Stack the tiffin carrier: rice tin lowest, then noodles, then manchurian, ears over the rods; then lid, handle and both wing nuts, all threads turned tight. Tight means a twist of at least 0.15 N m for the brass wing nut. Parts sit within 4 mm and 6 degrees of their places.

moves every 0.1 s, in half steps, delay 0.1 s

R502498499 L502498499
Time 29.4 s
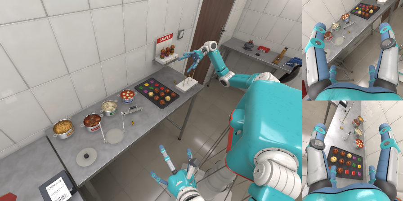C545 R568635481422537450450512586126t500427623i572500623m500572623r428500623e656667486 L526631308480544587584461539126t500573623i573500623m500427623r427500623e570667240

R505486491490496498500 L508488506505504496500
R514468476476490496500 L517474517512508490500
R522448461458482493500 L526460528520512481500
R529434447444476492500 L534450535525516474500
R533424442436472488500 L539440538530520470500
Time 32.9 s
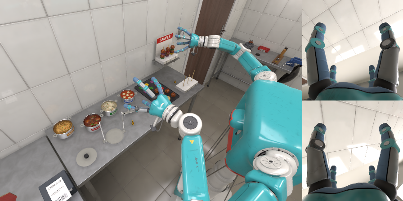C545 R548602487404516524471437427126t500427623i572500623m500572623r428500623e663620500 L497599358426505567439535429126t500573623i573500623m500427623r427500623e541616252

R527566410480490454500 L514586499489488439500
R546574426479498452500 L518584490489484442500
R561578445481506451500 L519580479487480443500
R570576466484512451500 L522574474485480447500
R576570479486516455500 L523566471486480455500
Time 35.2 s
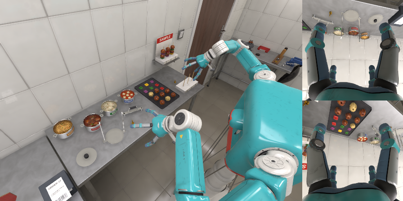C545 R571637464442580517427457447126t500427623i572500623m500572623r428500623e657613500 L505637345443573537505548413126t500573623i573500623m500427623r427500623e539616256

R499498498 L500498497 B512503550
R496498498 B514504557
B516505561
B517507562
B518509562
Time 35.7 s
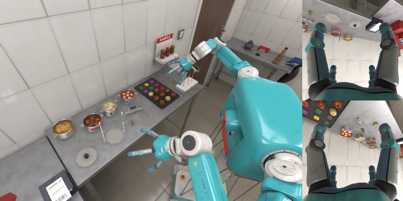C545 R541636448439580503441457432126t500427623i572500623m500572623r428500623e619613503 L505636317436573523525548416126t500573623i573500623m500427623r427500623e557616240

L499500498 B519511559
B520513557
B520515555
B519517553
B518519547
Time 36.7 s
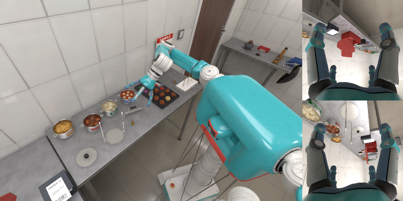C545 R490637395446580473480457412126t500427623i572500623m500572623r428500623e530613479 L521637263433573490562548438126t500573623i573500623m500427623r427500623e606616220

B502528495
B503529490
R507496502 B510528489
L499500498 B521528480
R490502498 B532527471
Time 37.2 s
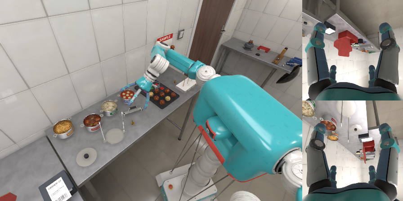C545 R486636391446579472483457411126t500427623i572500623m500572623r428500623e521613475 L520636259432573488563549440126t500573623i573500623m500427623r427500623e607616218

R490502500 L490502500 B541526465
B549524459
B556522455
B560520453
B562518452
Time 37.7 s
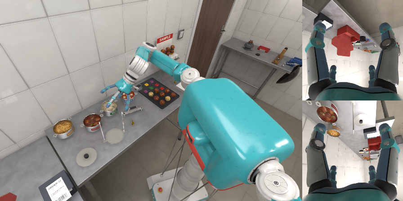C545 R461636387445579474480457412126t500427623i572500623m500572623r428500623e502613470 L490636254432573491561549437126t500573623i573500623m500427623r427500623e579616210

R498500501 B562516453
B560514454
L505496503 B554512456
B547511458
B539509461
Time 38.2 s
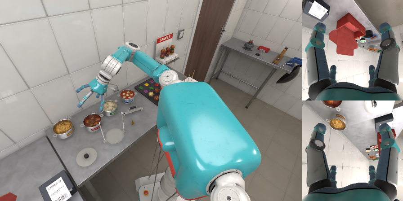C545 R432637386444580478474457413126t500427623i572500623m500572623r428500623e478613466 L452637252432573495557548434126t500573623i573500623m500427623r427500623e538616202

B529509464
B517508467
R507494502 L508494501 B507508469
B502506476
B503505477
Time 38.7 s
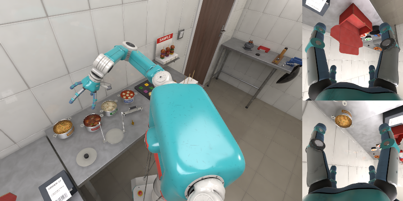C545 R425637391442580481468457416126t500427623i572500623m500572623r428500623e474613468 L436637256432573500552548430126t500573623i573500623m500427623r427500623e515616200

B506504467
B508503453
B510502440
L500498503 B512501433
R501498502 B514499426
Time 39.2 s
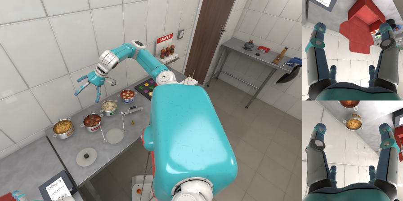C545 R428637405440580489457457421126t500427623i572500623m500572623r428500623e485613474 L421637270432573509542548423126t500573623i573500623m500427623r427500623e495616203

L498498501 B516497420
B517495416
L500498503 B518493418
B519490425
L500498500 B518488435
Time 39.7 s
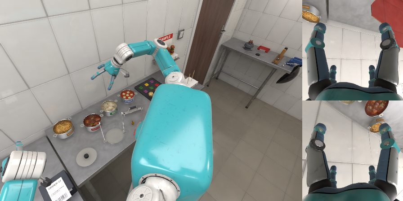C545 R444637435440579508435457437126t500427623i572500623m500572623r428500623e518613483 L396637308438573529517548414126t500573623i573500623m500427623r427500623e448616221

B517486448
B515484458
L500498497 B513482465
B510480474
R500498500 B507478484
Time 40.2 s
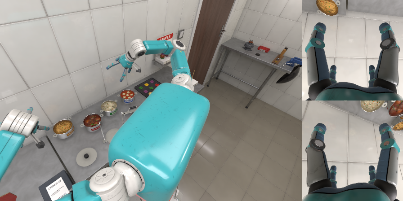C545 R461637455444580523421457456126t500427623i572500623m500572623r428500623e547613483 L383637345448573543495548413126t500573623i573500623m500427623r427500623e409616250

B503477495
R500496497 L503496495 B500476505
L505494493
hold
L502498499
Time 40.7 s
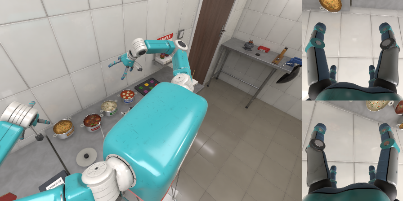C545 R462637458445580525420457458126t500427623i572500623m500572623r428500623e551613483 L380637350449573545492548413126t500573623i573500623m500427623r427500623e401616257

hold
hold
hold
hold
R486516496492502494500t500502501i496500501m500496501r504500501 L501508502t500497501i496500502m500504502r504500502 B500500500
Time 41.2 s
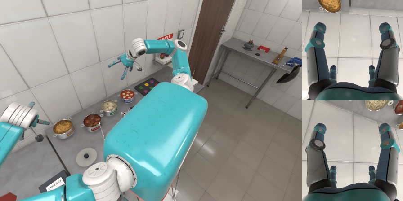C545 R461637458445580524420457458126t500427623i572500623m500572623r428500623e550613483 L380637350449573545493548413126t500573623i573500623m500427623r427500623e402616256

R471538490484506487500t500512504i483500505m500483505r517500505 L502516506t500488504i482500505m500518505r518500505
R452562485476508481500t500504501i494500502m500494502r506500502 L496524511t500496501i494500502m500506502r506500502
R455574480474510478500t500513503i481500504m500481504r519500504 L503522513t500488503i480500504m500520504r520500504
R463582474476512473500t500497499i502500499m500502499r498500499 L512522511t500504498i507500497m500493497r493500497
R456590469477512469500t500507501i488500501m500488501r512500501 L508530509t500496501i494500501m500506501r506500501
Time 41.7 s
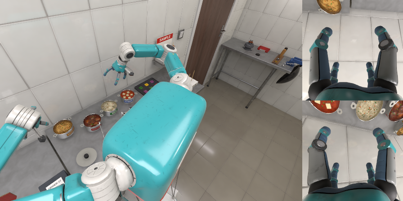C545 R451652454460591512411464471107t500438626i558500627m500558627r442500627e536620483 L380642352449573545493548413107t500563626i558500627m500442627r442500627e401619257

R451594462480510470500t500496498i507500498m500507498r493500498 L499536508t500507497i512500496m500488496r488500496
R457594457485510469500t500494497i511500496m500511496r489500496 L501534507
R470590454490508469500 L508526504
R478580454494508471500 L510518500
R481566461497506477500 L504518499
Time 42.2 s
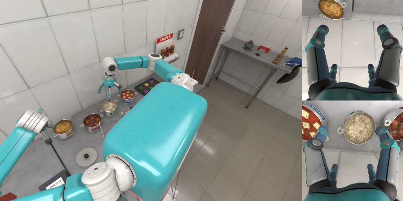C545 R442678443489599501402490484123t500431623i567500624m500567624r433500624e514633475 L381651355449573545492548413124t500569623i568500624m500432624r432500624e400624259

R486548473499504483500 L501518502
R494524487 L504510502
hold
R504498499
hold
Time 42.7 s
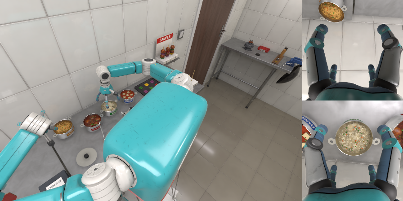C545 R439687438500600500401500487126t500430623i569500623m500569623r431500623e505638468 L382654355449573545492548413125t500569623i569500624m500431624r431500624e400626260

hold
R500496500
R500508497
R499528496500502500500
R499550496
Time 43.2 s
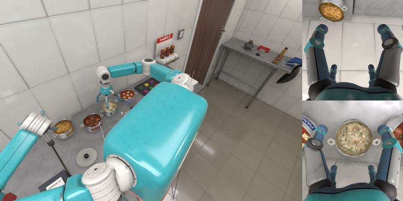C545 R439689438500600500401500487126t500430623i569500623m500569623r431500623e505639468 L382654355449573545492548413125t500569623i569500624m500431624r431500624e400626260

R499560496
R500558497
R500546497
R503530497500500500500
R502510499
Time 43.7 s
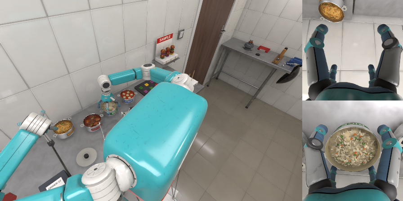C545 R439704438500600500401500488126t500430623i569500623m500569623r431500623e506646466 L382654355449573545492548413125t500569623i569500624m500431624r431500624e400626260

hold
R502496499 L502498499
hold
hold
Rt500505500i496500500m500496500r504500500
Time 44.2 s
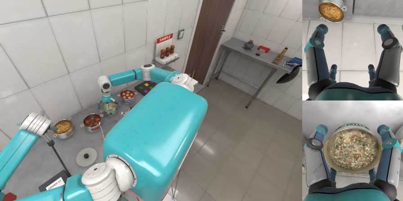C545 R439705438500600500401500488126t500430623i569500623m500569623r431500623e506647466 L382655355449573545492548413125t500569623i569500624m500431624r431500624e400626260

Rt500513500i488500500m500488500r512500500
Ri488500500m500488500r512500500
Rt500509500i489500500m500489500r511500500
Rt500498501i502500500m500501500r505500500
Rt500500501i490500501m500491501r508500501
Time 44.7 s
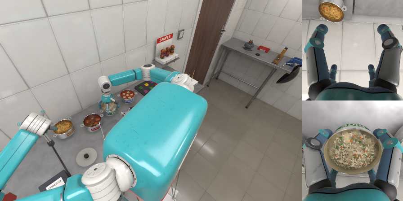C545 R439705438500600500401500488106t500441623i560500623m500559623r442500623e506647466 L382655355449573545492548413125t500569623i569500624m500431624r431500624e400626260

Rt500508502i479500501m500480501r518500501
Rt500516501i470500499m500471499r527500499
Rm500473499r527500499
R502494499t500515501i472500500
R500488500r527500499
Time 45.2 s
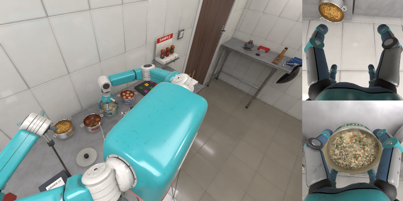C545 R439705438500600500401500488104t500441624i559500623m500558623r443500623e506647466 L382655355449573545492548413125t500569623i569500624m500431624r431500624e400626260

R500476500e497482505
R502460499
R503438497
R503420495500502500500
R504410479500506500500
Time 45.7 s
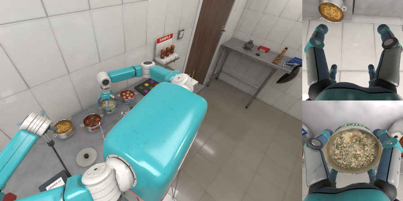C545 R439695437500600500401500488104t500441624i559500623m500558623r443500623e505643467 L382655355449573545493548413125t500569623i569500624m500431624r431500624e400626260

R507412461500508500500
R510422440500512500500
R512434426500518500500
R512440420500520500500e465462479
R512440417499518498500e464450478
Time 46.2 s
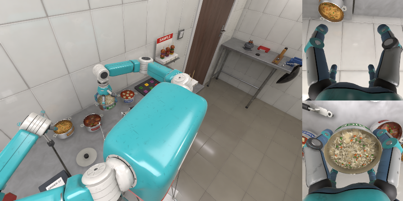C545 R441675423500600500400500500104t500441624i559500623m500558623r443500623e500634466 L382655355449573545493548413125t500569623i569500624m500431624r431500624e400626260

R515442418499518498500e463452474
R518446418500518500500e463444471 L503498500
R520456424500516500500e469454471
R522466433500510500500e473472473
R525482448500506500500
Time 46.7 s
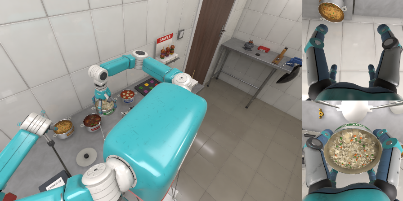C545 R446662402500600500401500515104t500441624i559500623m500558623r443500623e491621459 L381654355449573545493548413125t500569623i569500624m500431624r431500624e400627260

R525496464
R515496480
R505496493 L502496499
hold
hold
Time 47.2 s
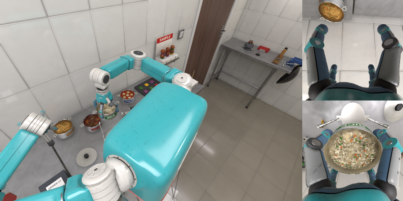C545 R449662395500600500401500517104t500441624i559500623m500558623r443500623e488620455 L382655355449573545493548413125t500569623i569500624m500431624r431500624e400627260

R508496488
R517496476
R523498468
R525500464
R525506464
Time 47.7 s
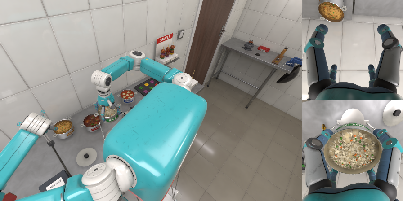C545 R453662390500600500401500517104t500441624i559500623m500558623r443500623e487620454 L382655355449573545493548413125t500569623i569500624m500431624r431500624e400627260

R523512471
R514518483
R505520493
R502518499
R502514499
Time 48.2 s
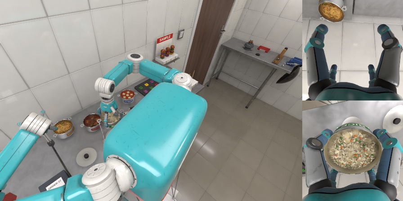C545 R456668385500600500401500517104t500441624i559500623m500558623r443500623e485623451 L382655355449573545493548413125t500569623i569500624m500431624r431500624e400627260

R502510499
R502508499
R502508499
R502506499
R502502499
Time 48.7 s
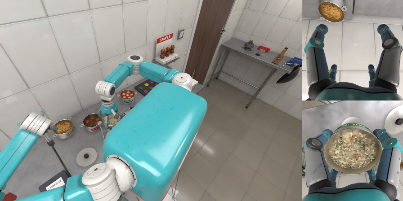C545 R456672385500600500401500517104t500441624i559500623m500558623r443500623e485625451 L382655355449573545493548413125t500569623i569500624m500431624r431500624e400627260

hold
hold
hold
R502510499
R502526499
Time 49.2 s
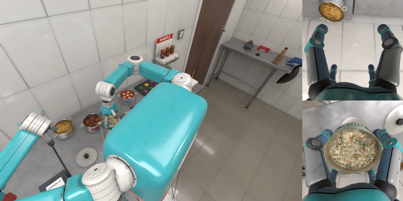C545 R456672385500600500401500517104t500441624i559500623m500558623r443500623e485626451 L382655355449573545493548413125t500569623i569500624m500431624r431500624e400627260

R503540500
R503550500
R503556497
R503560497m499473499
R502560499m499473499
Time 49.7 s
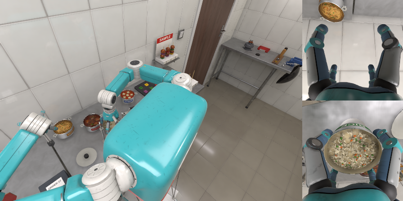C545 R456687385500600500401500517104t500441624i559500623m500558623r443500623e486633451 L382655355449573545493548413125t500569623i569500624m500431624r431500624e400627260

R502558499m499473499
R503552497m499473499
R503542497m499473499
R502530499m499473499
R503520500m499473499
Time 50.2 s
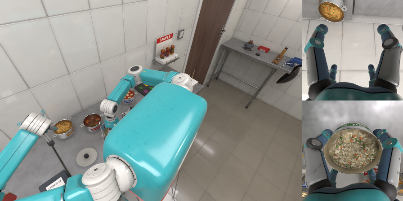C545 R456702385500600500401500517104t500441624i559500623m500558623r443500623e487643450 L382655355449573545493548413125t500569623i569500624m500431624r431500624e400627260

Rm499473499
R502500499m499473499
Rm499473499
Rm499473499
R502496499500500500500m499473499
Rm498473499
Rm498473499
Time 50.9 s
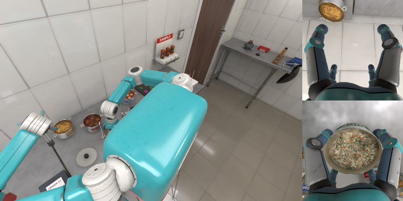C545 R456704385499600500401499517104t500441624i559500623m500558623r443500623e488644450 L382655355449573545493548413125t500569623i569500624m500431624r431500624e400627260

R500496500m498473499
R502496499m498473499
Rm498473499
Rm498473499r526499499
Rm498473499r526499499
Rt500514501i473499500m498475499r525499499
R500498500t500506501i487500501m499488501r512500501
Rt500499500i501500500m500501500r499500500
Rt500498500i502500500m500502500r498500500
Rt500498500i503500500m500503500r497500500
Rt500497500i503500500m500503500r497500500
Rt500492500i508500500m500508500r491500500
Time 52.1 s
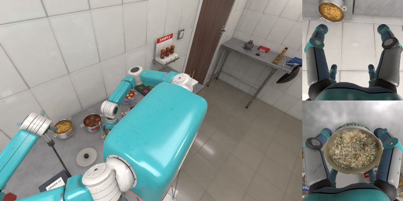C545 R456704385500600500401500517110t500438624i563500623m500561623r440500623e488644450 L382655355449573545493548413125t500569623i569500624m500431624r431500624e400627260

Ri506500500m500508500r491500500
hold
Rt500499499
hold
R502480499
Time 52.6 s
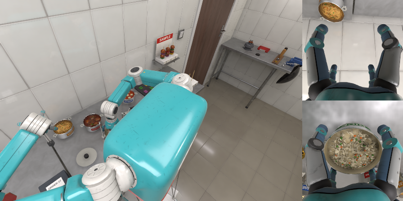C545 R456704385500600500401500517126t500430623i569500623m500569623r431500623e488644450 L382655355449573545493548413125t500569623i569500624m500431624r431500624e400627260

R500456500
R501426502
R501402502
R500388500
R502384499
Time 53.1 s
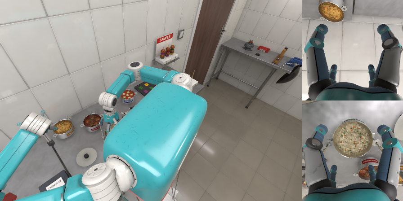C545 R456686386499600500401499517126t500430623i569500623m500569623r431500623e486636451 L382655355449573545493548413125t500569623i569500624m500431624r431500624e400627260

R501384502
R501384507502498499500
R501408536508492506500e518420522
R500444575514486517500e545424546
R501474602518482522500 L500504510496498495500
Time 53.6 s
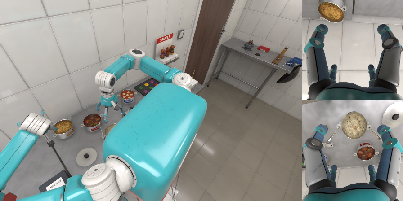C545 R456658391495600504401495513126t500430623i569500623m500569623r431500623e486617453 L381655355449573545493548413125t500569623i569500624m500431624r431500624e400627260

R502490612519480523500 L499516524493492488500
R501496615519478523500 L496532539488486479500
R499498615519478523500 L493544552484482471500
R500498614520480525500 L494552562482480468500
R503498614520480525500 L495556566479478465500
